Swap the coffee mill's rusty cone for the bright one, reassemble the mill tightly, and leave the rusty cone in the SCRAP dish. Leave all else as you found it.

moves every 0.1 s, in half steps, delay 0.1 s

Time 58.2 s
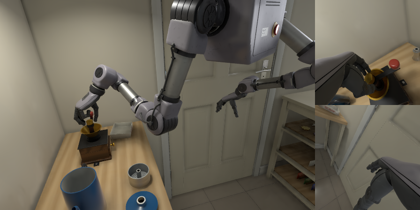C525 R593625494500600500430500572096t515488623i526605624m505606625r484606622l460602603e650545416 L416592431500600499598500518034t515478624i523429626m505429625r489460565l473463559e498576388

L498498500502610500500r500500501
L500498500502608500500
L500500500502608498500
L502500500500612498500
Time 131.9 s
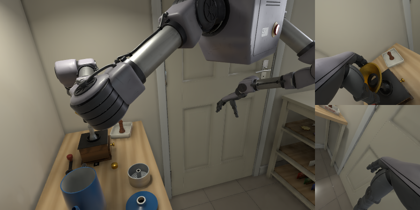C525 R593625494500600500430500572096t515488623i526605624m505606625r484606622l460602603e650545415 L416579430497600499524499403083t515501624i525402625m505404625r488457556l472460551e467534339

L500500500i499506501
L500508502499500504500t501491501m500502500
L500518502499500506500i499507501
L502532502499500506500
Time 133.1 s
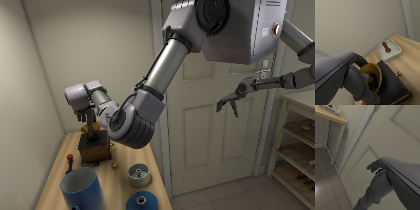C525 R593625494500600500430500572096t515488623i526605624m505606625r484606622l460602603e650545415 L416603430494600498524500403083t515502624i525403625m505404625r488457556l472460551e480556350

hold
Lt500491501i500506501m500501500
Lt500492501
L500502500t500494501i500504501
Lt500498500i500501500m500501500
Lt501500500i500499500m500499500
Lt500501500
Lm500498500
Lt500501500i500499500m500498500
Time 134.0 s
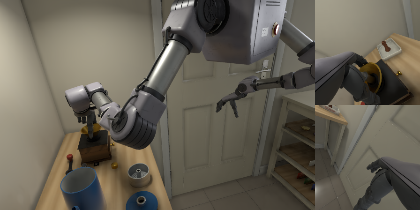C525 R593625494500600500430500572096t515488623i526605624m505606625r484606622l460602603e650545415 L416603431493600498524500403088t515504624i525400625m505403625r488457556l472460551e481556350

Lt500502500i500497500m500497500
Lt500506500i500497501m500494500r500501503l500501502
L498494500t500508499i501494499m500492500r500502506l500501504
L498472500r500503507l500501504
L496448501t500495501i500501500m500503500r500501507l500502507
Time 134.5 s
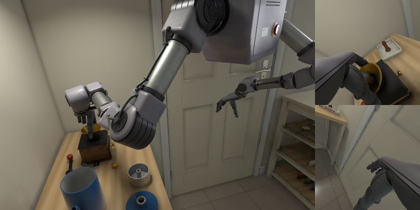C525 R593625494500600500430500572096t515488623i526605624m505606625r484606622l460602603e650545415 L416601431493600498524500403096t515512623i526396625m505395625r489460562l473461555e480555349

L485426506500502498500t500489502i500499500m500508500
L468420513t500488501m500511500l500501503
L443446516501504496500t500490500m500511500r500500501
L425488513501504496500t500490499m500511500
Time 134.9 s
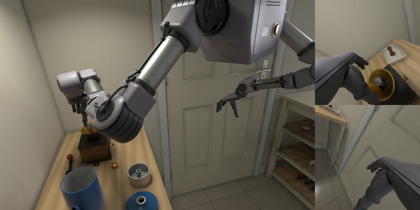C525 R593625494500600500430500572096t515488623i526605624m505606625r484606622l460602603e650545415 L410587432495600498523500403082t516499625i526397625m505407625r489460566l473463559e471549351

L421532500501504496500t499494500i500499500m500506500
L426560483501504496500t500487500i499510502m500506500r500500499l500500499
L438578466501504496500t500497500i500501500m500501500r500501500l500500501
L448586456502504498500t500499500i500502500m500503500r500501500l500500501
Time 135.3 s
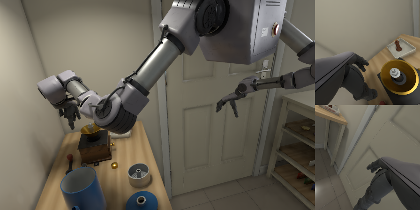C525 R593625494500600500430500572096t515488623i526605624m505606625r484606622l460602603e650545415 L395597430499600499520500402064t515487625i525402626m505414625r489460566l473463559e467552364

L461590452502504500500i500502499m500502500r500500501
L471590449500504500500i499508500r500499500
L482578461i499509500
L490562474500502500500i499510500
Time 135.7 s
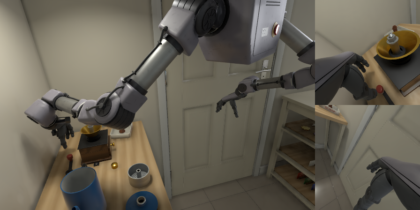C525 R593625494500600500430500572096t515488623i526605624m505606625r484606622l460602603e650545415 L388615420499600500517500401063t515490625i525408626m505416625r489460566l473463560e465553370

L496534487t500495500i500501500m500503500l500500499
L499512496t501476496i500508500m500512497r500500498l500500498
Lt500501500i500500499m500499500r500501500l500500499
Li500503499r500500501
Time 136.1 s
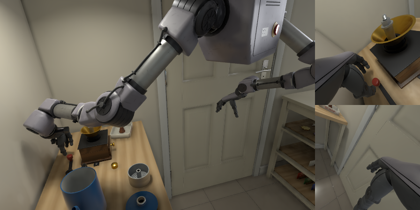C525 R593625494500600500430500572096t515488623i526605624m505606625r484606622l460602603e650545415 L388620419499600501517501401042t515476623i524415626m505423624r489460565l473463559e464553372

Lt500510501i500504500m500497501r500500501l500500501
Lt500505500i500502500m500498500
hold
Li500499500
hold
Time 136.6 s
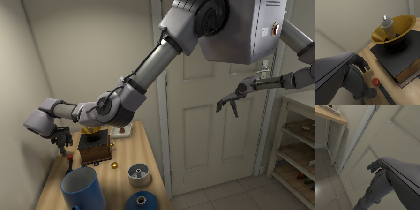C525 R593625494500600500430500572096t515488623i526605624m505606625r484606622l460602603e650545415 L388620419499600500517501401058t515489624i524417625m505417625r489460566l473463560e465553372

hold
L504524499498498498500t500498500i500502500m500502500
L507548497t500495500i500505500m500505500
L506554501t500495500
L502542502t500495500i500505500m500505500
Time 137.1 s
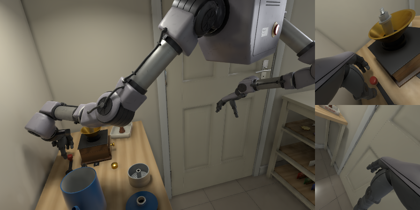C525 R593625494500600500430500572096t515488623i526605624m505606625r484606622l460602603e650545415 L389626419501600500518500402052t515486624i524420625m505420625r489460566l473463560e464554376

L500524500t500496500i500505500m500505500
Lt500496500i500505500m500505500
Lt500496500i500505500m500505500
Lt500496500i500505500m500505500
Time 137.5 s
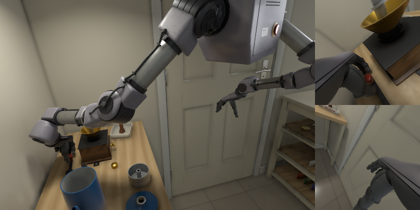C525 R593625494500600500430500572096t515488623i526605624m505606625r484606622l460602603e650545415 L389630419500600500517500402041t515481624i523426625m505426625r489460566l473463560e464555378

Lt500496500i500505500m500505500
Lt500496500i500505500m500505500
Lt500496500i500505500m500505500
Lt500495500i500505500m500505500
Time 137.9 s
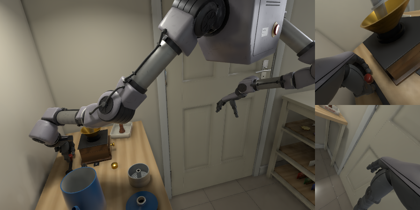C525 R593625494500600500430500572096t515488623i526605624m505606625r484606622l460602603e650545415 L389630419500600500518500402030t515477625i522432625m505432625r489460566l473463560e464555378

Lt500495500i500505500m500505500
Lt500495500i500505500m500505500
Lt500498500i500505500m500505500
Li500501500m500501500
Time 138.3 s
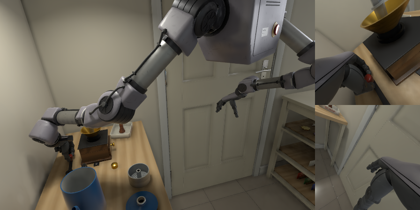C525 R593625494500600500430500572096t515488623i526605624m505606625r484606622l460602603e650545415 L389630419500600500518500402021t515473625i522437626m505437626r489460566l473463560e464555378

Lt502479494i499508497m500508496r500500498l500500499
Lt504461483i499517493m500517491r500500497l500500497
Lt506452473i498524489m500523487r500500497
Li498524489m500523487r500500497l500500497
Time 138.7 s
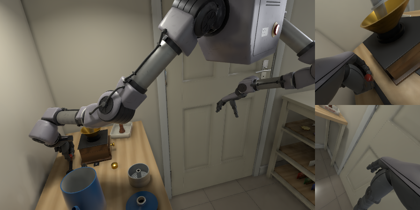C525 R593625494500600500430500572096t515488623i526605624m505606625r484606622l460602603e650545415 L389630419500600500518500402016t515469624i522439625m505438625r489460563l473463557e464555378

L500488500t507454473i498525488m500525486r500500497l500500498
L500468502r500500497l500500498
L501440506i498526488r500500497l500500498
L506412517
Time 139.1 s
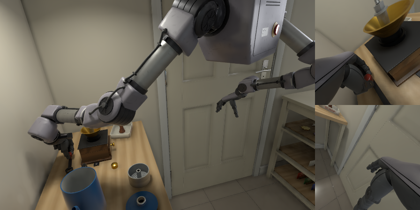C525 R593625494500600500430500572096t515488623i526605624m505606625r484606622l460602603e650545415 L389624419500600500518500402016t515469624i522439625m505438625r489460560l473463554e465554374

L514398530r500499497l500499498
L519394545500498498500
L524396556500496498500
L525402562500492500500r500499499l500499499
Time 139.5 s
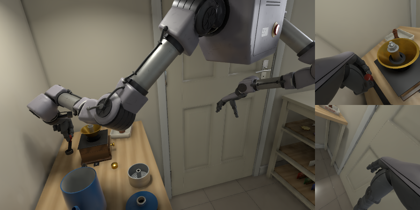C525 R593625494500600500430500572096t515488623i526605624m505606625r484606622l460602603e650545415 L392602428500600499519499402016t515469624i522439625m505438625r488459557l473462553e466553366

L528406569500490500500
L531414575500488498500
L529432573500488498500r500499499l500499499
L525456562
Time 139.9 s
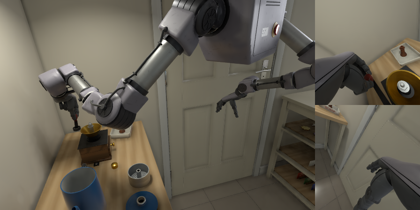C525 R593625494500600500430500572096t515488623i526605624m505606625r484606622l460602603e650545415 L398585442501600499527499404016t515469624i522439625m505438625r488458556l472461552e466555372

L518480543500496500500
L509492520
hold
hold
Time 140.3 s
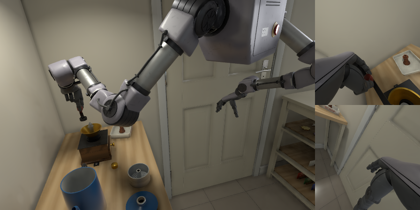C525 R593625494500600500430500572096t515488623i526605624m505606625r484606622l460602603e650545415 L401582448500600499529499404016t515469624i522439625m505438625r488457555l472460551e467557378

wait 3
L500500500
hold
hold
L512506504502502500500
L523510506
L529512506502504500500
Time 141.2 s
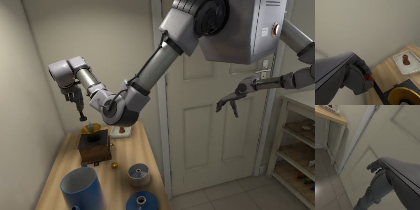C525 R593625494500600500430500572096t515488623i526605624m505606625r484606622l460602603e650545415 L402583448500600500528500404016t515469624i522439625m505438625r488457555l472460551e468558377

L525512506502504500500
L516516504
L508522501
hold
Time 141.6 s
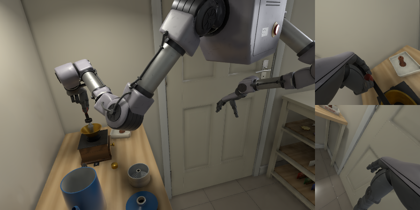C525 R593625494500600500430500572096t515488623i526605624m505606625r484606622l460602603e650545415 L407586449500600501526501403016t515469624i522439625m505438625r488457555l472460551e471560376

L500504500
hold
hold
hold
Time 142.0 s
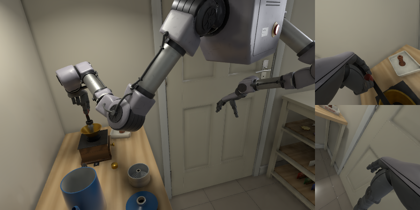C525 R593625494500600500430500572096t515488623i526605624m505606625r484606622l460602603e650545415 L407587449500600501526501403016t515469624i522439625m505438625r488457555l472460551e471560376

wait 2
L500504500502500498500
L500508500
L500512500
L500512502500502500500
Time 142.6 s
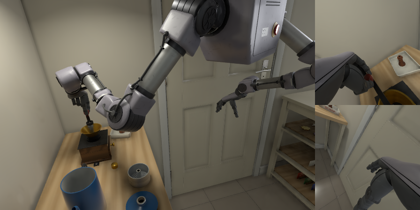C525 R593625494500600500430500572096t515488623i526605624m505606625r484606622l460602603e650545415 L407589449501600502526502403016t515469624i522439625m505438625r488457555l472460551e472561375

L500514502
L500514502498500498500
L498514502494500497500
L497510504492500497500
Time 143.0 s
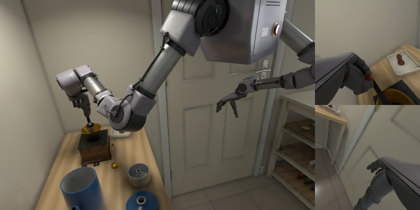C525 R593625494500600500430500572096t515488623i526605624m505606625r484606622l460602603e650545415 L407592449502600501525500403016t515469624i522439625m505438625r488457555l472460551e472561377

L499506504492500497500
Lt508455474m500526485
L500500500500500500500
hold
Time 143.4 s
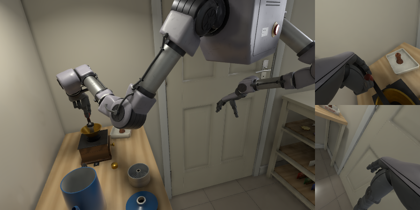C525 R593625494500600500430500572096t515488623i526605624m505606625r484606622l460602603e650545415 L407592450504600497525496403016t515469624i522439625m505438625r488457555l472460551e472562380

hold
hold
Lt505464484i498520492m500520490
L500500500500498500500t501487496i499507498m500507497
Lt500501500i500499500m500500501
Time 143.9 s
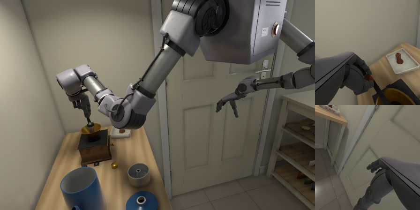C525 R593625494500600500430500572096t515488623i526605624m505606625r484606622l460602603e650545415 L407592450504600497525496403016t515469624i522438625m505438626r488457555l472460551e472562380

Lm500499500
Li500499500
Lt500499500m500499499
Lt500502499i500497499m500498499
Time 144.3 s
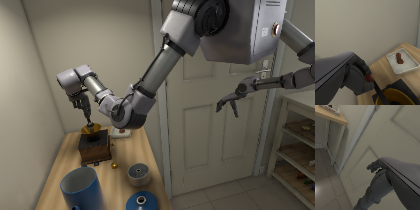C525 R593625494500600500430500572096t515488623i526605624m505606625r484606622l460602603e650545415 L407592450504600497526496404021t515472624i522436626m505436626r488457555l472460551e472562380

L500496500t500506499i501493499m500494499r500501503l500501502
L500476500t500508500i501490500m500491500r500501505l501502505
L503456496500498500500t500508500i501491500m500492500r500501506l501502506
L515448478500490500500t500504500i500496500r500501506l500501505
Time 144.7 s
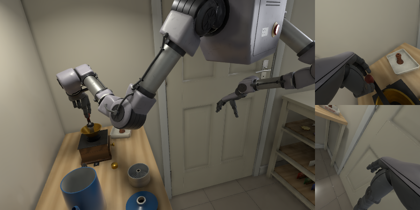C525 R593625494500600500430500572096t515488623i526605624m505606625r484606622l460602603e650545415 L407589450503600497526497404035t515478624i523428625m505428625r488458559l473462554e471561379

L535454457500480500500i500499500r500501505l500500503
L552472435500470502500r500501504l500500502
L560490426500462502500
L560506426500458502500
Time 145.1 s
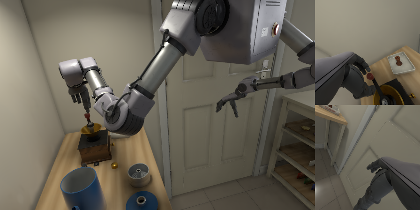C525 R593625494500600500430500572096t515488623i526605624m505606625r484606622l460602603e650545415 L414581440502600498542497409041t515481624i523426625m505425625r489460565l473462559e474555356

L559516428500454502500
L559526430500452500500
L557534434502450500500
L554544439502450500500
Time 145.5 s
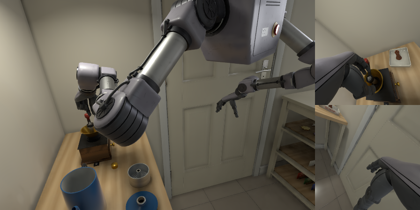C525 R593625494500600500430500572096t515488623i526605624m505606625r484606622l460602603e650545416 L427585425502600498569497427041t515481624i523426625m505425625r489460566l473462559e479538332

L551554443502450500500
L544562448502450500500
L540570451500450502500
L533580458500452502500
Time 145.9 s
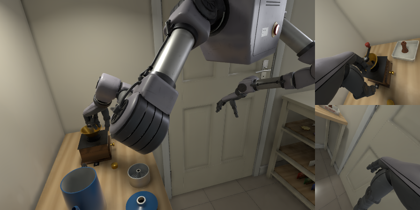C525 R593625494500600500430500572096t515488623i526605624m505606625r484606622l460602603e650545415 L436596414501600500590499456041t515481624i523426625m505425625r489460566l473462559e499550330

L529588468500454500500
L520592475498458500500
L515594482498462502500
L510582489500472502500
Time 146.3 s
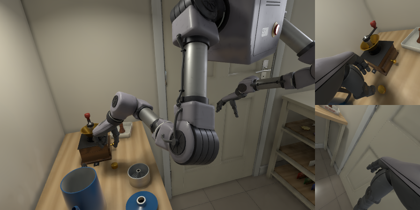C525 R593625494500600500430500572096t515488623i526605624m505606625r484606622l460602603e650545415 L441614407501600500599499486041t515481624i523426625m505425625r489460566l473462559e523567344

L505564497500480502500
L500536498500490500500
L500512500
L498500498500500500500
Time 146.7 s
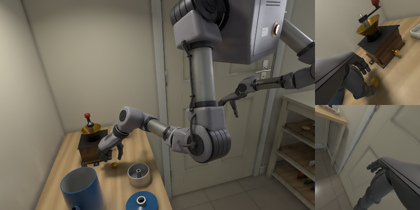C525 R593625494500600500430500572096t515488623i526605624m505606625r484606622l460602603e650545415 L443625407500600501600500498041t515481624i523426625m505425625r489460566l473462559e527570350

hold
hold
hold
hold
L502522500
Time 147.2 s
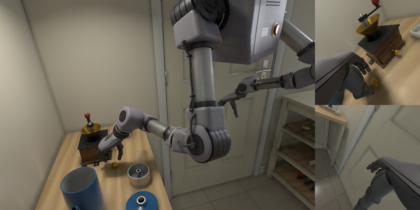C525 R593625494500600500430500572096t515488623i526605624m505606625r484606622l460602603e650545415 L442625406500600500600500498041t515481624i523426625m505425625r489460566l473462559e527570350

L502542500i500501500m500502500
L502546502t500496500i500504500m500505500
L500534500
L500520500i500504500m500505500
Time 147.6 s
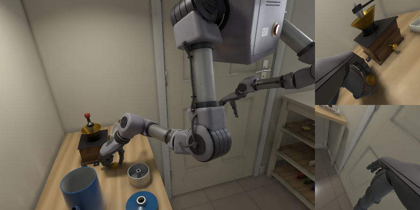C525 R593625494500600500430500572096t515488623i526605624m505606625r484606622l460602603e650545415 L443633407500600500600500498034t515478624i523429625m505429625r489460566l473462559e529572353

Lt500497500i500504500m500505500
Li500504500m500505500
Lt500497500i500504500m500505500
Li500504500m500505500
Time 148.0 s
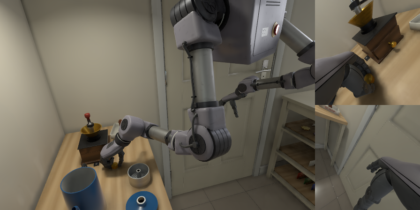C525 R593625494500600500430500572096t515488623i526605624m505606625r484606622l460602603e650545415 L443634407500600500600500498026t515475624i522434625m505435625r489460566l473462559e529572354

Lt500497500i500504500m500505500
Lt500501501i500504501m500500499
Li500504500m500499499
Lt500495499i500501499m500504499
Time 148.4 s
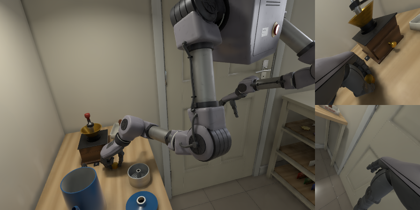C525 R593625494500600500430500572096t515488623i526605624m505606625r484606622l460602603e650545415 L443634407500600500600500498024t515476625i522437626m505437625r489460566l473462559e529572354

Lt501483496i500505498m500509498r500500498l500500498
L500496500t501484496m500508498r500500497
L500480500t501484496i500506498m500508497r500500497l500500497
L498456502500496500500t501483495i499508497m500509496r500500497
